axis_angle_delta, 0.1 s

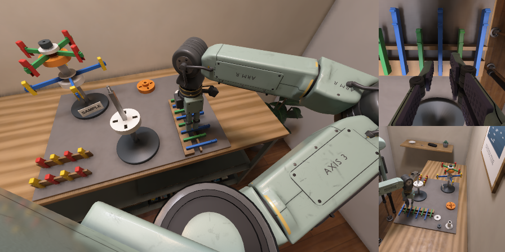R 550 131 96, 0 0 -100, -81 -59 0, 24. Base. Camera 225 24 538, 56 19 -81, 33 -95 0

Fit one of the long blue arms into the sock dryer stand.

position: 0.1 0.1 -1.3; rotation: -0.02 0.01 -1.00 0.5
base: 0.0 0.0 0.0
